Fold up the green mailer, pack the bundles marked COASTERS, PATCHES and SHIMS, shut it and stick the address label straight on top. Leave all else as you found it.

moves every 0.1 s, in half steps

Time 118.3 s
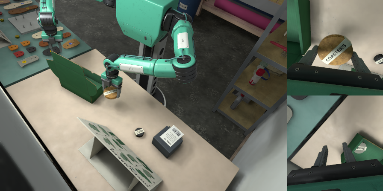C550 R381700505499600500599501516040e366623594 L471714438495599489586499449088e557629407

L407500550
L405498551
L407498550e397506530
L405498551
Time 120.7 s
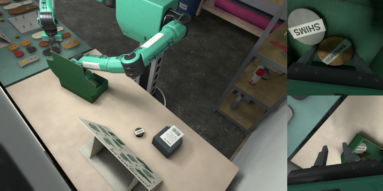C550 R381700505499600500599500516040e366624594 L423740463494599489586500449094e503651431

hold
L504498499
hold
hold
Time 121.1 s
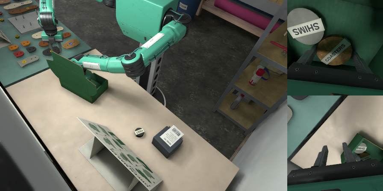C550 R381700505499600500599500516040e366624594 L423740463494599489586500449094e504651431

R479506509 L505452506
R455516517 L509408511
R444522523e503510520 L516394510502502499500e515440483
R448520521e502506516 L526408507502508499500e518442481
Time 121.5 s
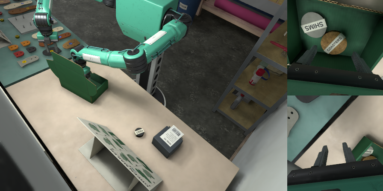C550 R371704509500600500599500516040e367626598 L425723465494599490585500448094e506642428

R469510512500500500500 L542428502503516498500
L560448499503524495460
L576462494503530495460
L583472493505534496460
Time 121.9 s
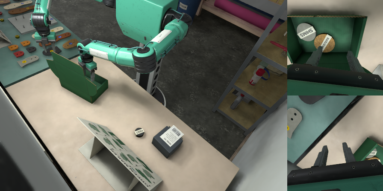C550 R368705509500600500599500517040e367626599 L439712464495600493573499432056e515633421

L588478495506536495473e568480464
L589478494505538493500
L586478493504538492500
L586476493505538493500
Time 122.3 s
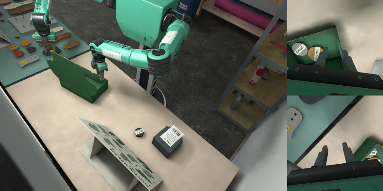C550 R368705510500600500599500516040e367627600 L457708463497600497551499414039e530629414

L588478492505536493500
L582480494505534493500e562484482
L553488496502522496500
hold
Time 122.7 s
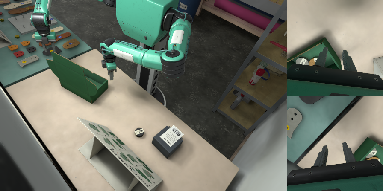C550 R368705509500600500599500516040e367625599 L471705461500600500533500406039e544626410

hold
L500498500
hold
hold
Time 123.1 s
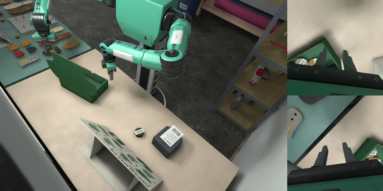C550 R368705509500600500599500516040e367626599 L470705461500600500533499406039e544626410

hold
R504496499 L504498499
hold
hold
hold
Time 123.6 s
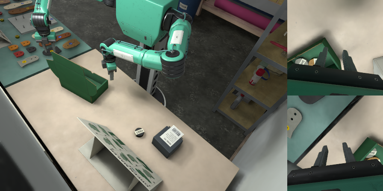C550 R368705509500600500599500516040e367626599 L471705461500600500533499406039e544626410

B500504497
B502515489
B504529478
B506543468
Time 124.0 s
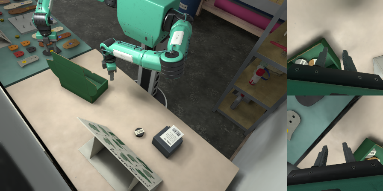C550 R370705511500600500599500514040e373625600 L471704460501600499531499405039e544626405

B507552462
B507556459
B507554460
B506548464
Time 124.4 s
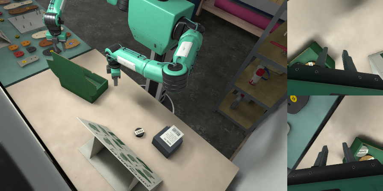C550 R384704512500600501600500503040e397625602 L478705450500600500520500402039e543626388

B505538471
B503523482
L498498504500500500500
hold
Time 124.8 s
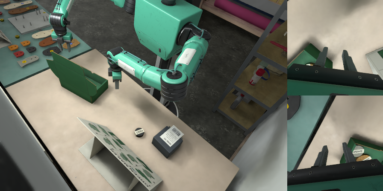C550 R391705513500600501600500495040e408626602 L481705445500600500512500401039e541626380

hold
hold
hold
hold
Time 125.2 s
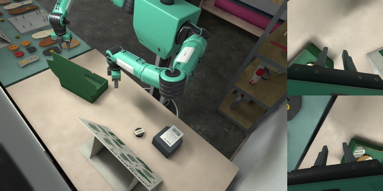C550 R390705515500600500600500495040e408626603 L480705446500600500513500401039e541626380

hold
hold
L540502476500500500540
L579506451500500500540
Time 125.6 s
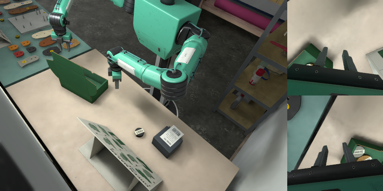C550 R390705514500600500600500495040e408626602 L483705444500600500513499401050e545626379

L597506442500500500539
L594506442e606498470
L591506444500500500500e616500476
L589506445e617504484
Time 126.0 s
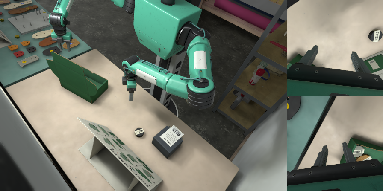C550 R391705514500600500600500495040e408626602 L503707431500600500513500401089e570627371

L592506446e627508490
L592506443e633508498
L592508443e627508510
L592506443e634508519
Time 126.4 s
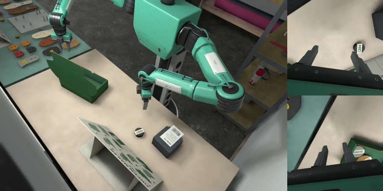C550 R391705514500600500600500495040e408626602 L520708420500600500513500401089e598628371

L591506447502498499500e630512530
L591508444
L590506443
L591508444
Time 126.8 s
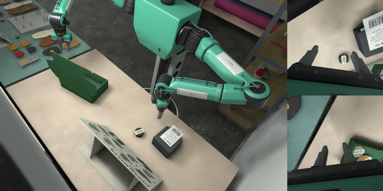C550 R391705514500600500600500495040e408626602 L542710406500600500513500401089e629632380

L589506445
L589506445
L589506445
L588508444
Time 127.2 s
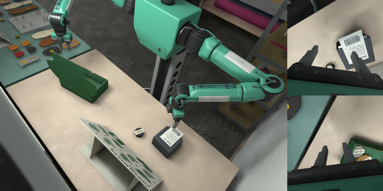C550 R391705514500600500600500495040e408626602 L561712393500600500513500401089e652637396

L577506440
L563506435e541514546
L546506429e517514522
L530506421
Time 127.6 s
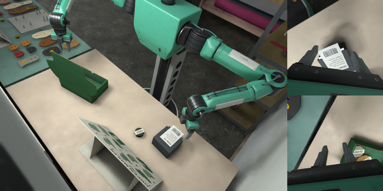C550 R391705514500600500600500495040e408626602 L575713379500600500513500401089e662641407

L512506412500498500500
L496504407
L482504402
R501498502 L475504400
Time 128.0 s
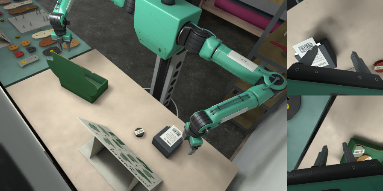C550 R391705514500600500600500495040e408626602 L575715358500600500514500401089e656638399

L475502400
L475502400
L475502400
L474502401e425482450
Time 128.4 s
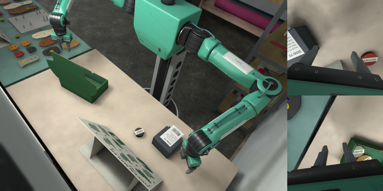C550 R391705514500600501600500495040e408626602 L570716336500600500514500401089e642635388

L475504400e418482450
L474504399
L474504399
L474502401
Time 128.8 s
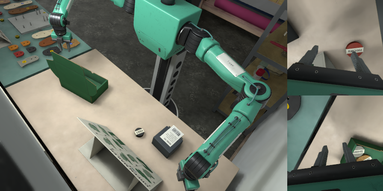C550 R391705514500600501600500495040e408625602 L564717313500600501514501401089e624633378

L474502399498498501500
L477504406
L484502441e421512480
hold
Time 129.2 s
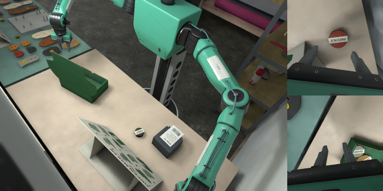C550 R391705514500600501600500495040e408625602 L559719295500600501515501401089e604636372

hold
hold
L501498502
hold
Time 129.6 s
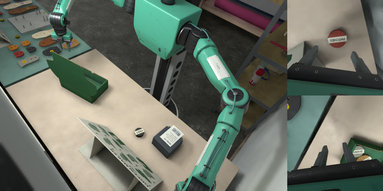C550 R391705514500600500600500495040e408625602 L559718295500600500515500401089e604636372

L503518500500500500503
L510552500
L513574497
L513576497
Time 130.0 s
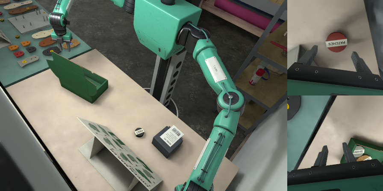C550 R391705514500600500600500495040e408625602 L561728294500600500515500401092e601641371

L510568500
L504558502
L502538503
hold
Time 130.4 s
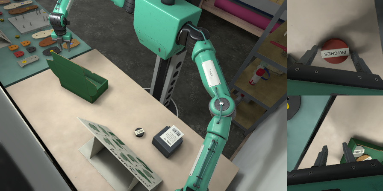C550 R391705514500600501600500495040e408625602 L562741293500600500515500401092e597649372

hold
L501496502500500500478
hold
hold
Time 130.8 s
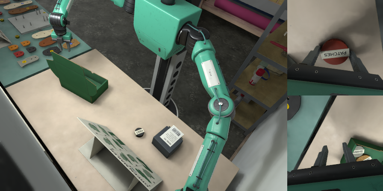C550 R391705514500600500600500495040e408625602 L562741293500600500515500401071e597649372

hold
L502498503500500500497
hold
L501498502500500500496
L500498503500500500508
hold
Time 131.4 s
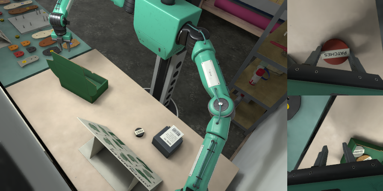C550 R391705514500600500600500495040e408625602 L562741293500600500515500401071e597649372

hold
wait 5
L499498506e492494499
hold
hold
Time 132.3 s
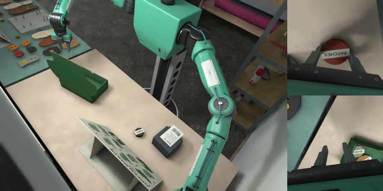C550 R391705514500600501600500495040e408626602 L562741294500600500515500401071e597648371

hold
L501450502
L501406504
L504392512
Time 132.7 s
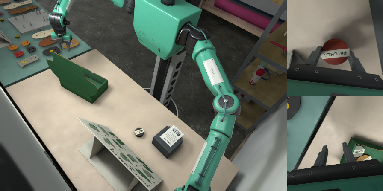C550 R391705514500600501600500495040e408625602 L561732294500600500515500401071e601642371

L507408525
Re498498494 L511432547500500500500e562458515
L517454568e576466522
L525476590e587480531
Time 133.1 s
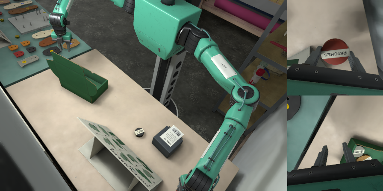C550 R391705514500600501600500495040e408625602 L564716303500600499515499401071e617633375

L527490603
L528496607
L528496610
L527496609502500499500
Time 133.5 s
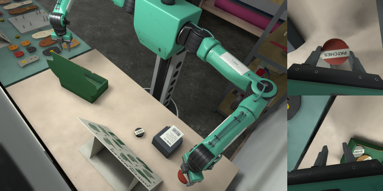C550 R391705514500600500600500495040e408625602 L570715326499600499515499401071e637634385

L527496609
L527496609
L528496607
L529496609
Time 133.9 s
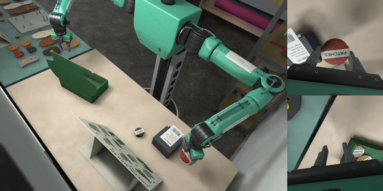C550 R391705514500600500600500495040e408625602 L575714349500600499515499401071e652637396

L527496609e553522558
L520496606
L508496601
L492498593
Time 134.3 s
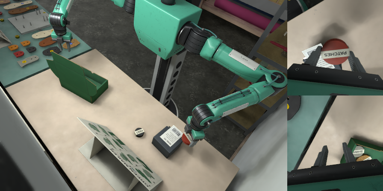C550 R391705514500600500600500495040e408625602 L579714371500600499515499401071e663641407

L473498585
L451500577
L435500569
L421498564
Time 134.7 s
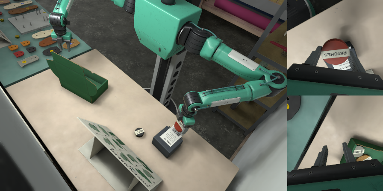C550 R391705514500600500600500495040e408625602 L569714388500600500515500401071e659639402

L412498559
L406498558
Re500500500 L406500558498500501500e383472416
L409500559e370472424
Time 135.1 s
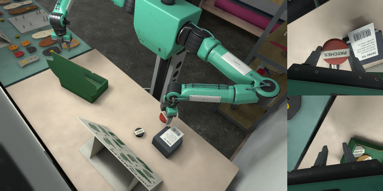C550 R391705514500600501600500495040e408625602 L552714399500600500515500401071e637634385

L409498556e363474435
L409498559
L408498557
L408498557
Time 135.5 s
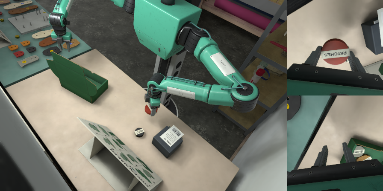C550 R391705514500600501600500495040e408625602 L529714413500600500515500401071e607630372

L409498559e354492482
L409500559
L409500559
L410498557
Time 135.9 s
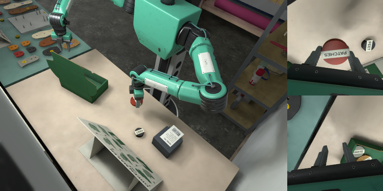C550 R391705514500600500600500495040e408625602 L511714425500600500515500401071e576630370

L409498556e380500518
L408500557
L408498557
L410498557
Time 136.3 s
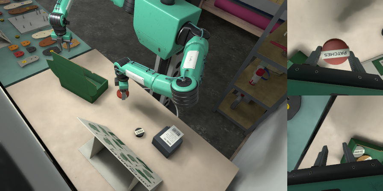C550 R390705514500600500600500495040e408625602 L488714439501600500515500401071e550631376

L409498556e397508547
Re498502497 L412500556e405508551
L409498559e406512556
L409498556e415510557
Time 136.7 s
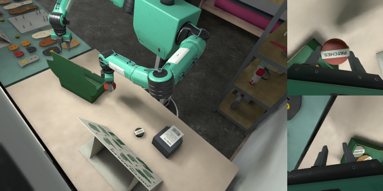C550 R390705514500600500600500495040e408625602 L470714450501600500515500401071e529632387

L411500555
L414500555
L421510552
L442536536
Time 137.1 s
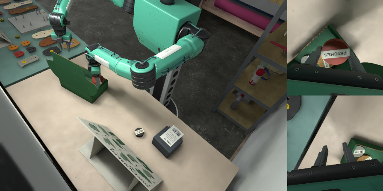C550 R390705514500600500600500495040e408625602 L448715463501600500515500401071e512636401

L468566520e467542539
L488588507e483546524
L500592500
L504580499
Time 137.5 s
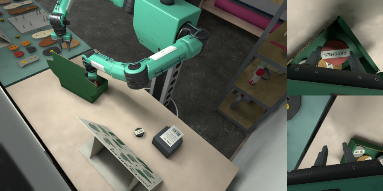C550 R391705514500600501600500495040e408626602 L444733466500600500515500401071e508646407

L503556500
L503528500
L504506499498500501510
L503498498498500501507
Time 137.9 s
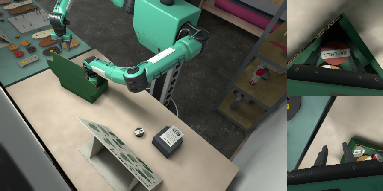C550 R390705514500600500600500495040e408626602 L443740466500600500515500401071e507651408

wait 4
L503498500
hold
L503498498
hold
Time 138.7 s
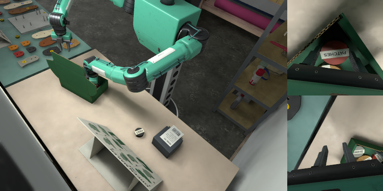C550 R390705514500600500600500495040e408626602 L444740466500600500515500401078e508651408

hold
hold
L503460500
L503420500
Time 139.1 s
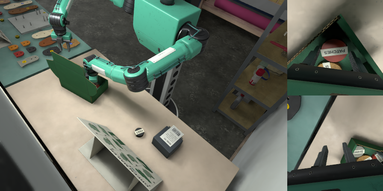C550 R390705514500600500600500495040e408626602 L444735466500600500515500401078e508650407

L504404499e505444486
L509410498e504446489
Re498496494 L520418490500496500500e514450482
L534426481500492500500e527458469
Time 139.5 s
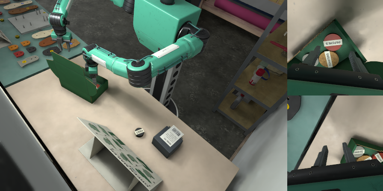C550 R390705514500600500600500495040e408625602 L446716464499600500517500401078e510637403

Re498506497 L551436471502488499500e540462461
L557448468502486499500
L540470479
hold
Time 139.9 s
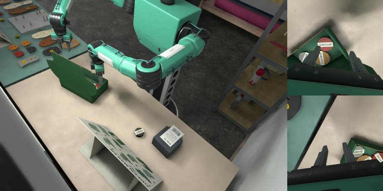C550 R391705514500600500600500495040e408626602 L455707459500600500524501403078e519630395

L503498500
hold
hold
B498494501
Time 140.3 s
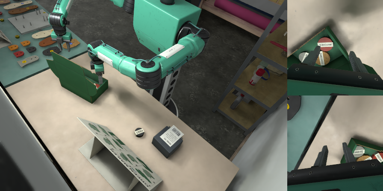C550 R390705514500600500600500495040e408626602 L455707459500600500524500403078e519630395

B496483502
B493471504
B490461505
B487452506
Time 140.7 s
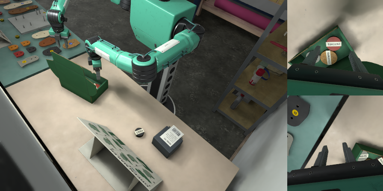C550 R385705522500600501600500496040e401626611 L450707468500600501525501403078e514630405

B486445507
B485440508
B485438508
B485438508
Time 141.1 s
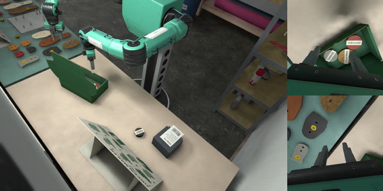C550 R370705544500600500600500499040e386626630 L437707491500600500527500404078e504630427

B485441507
B486447507
B488453506
B490463505
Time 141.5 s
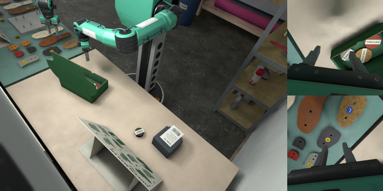C550 R358705560500600500600500501040e372626647 L426707509500600500529500404078e494630446

B493474503
B496485501
hold
hold
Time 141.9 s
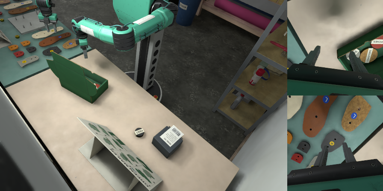C550 R355705564500600500600500501040e367626653 L423707513500600500530500404078e491630453

hold
hold
hold
hold
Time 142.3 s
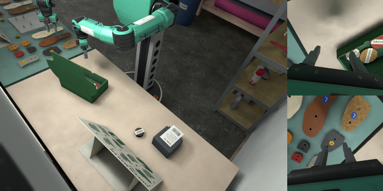C550 R356705564500600500600500501040e368626653 L423707513500600500530500404078e490630453

hold
hold
R519490462495490497500 L526490465501508507462
R533482426488478494500 L547482430501516512500
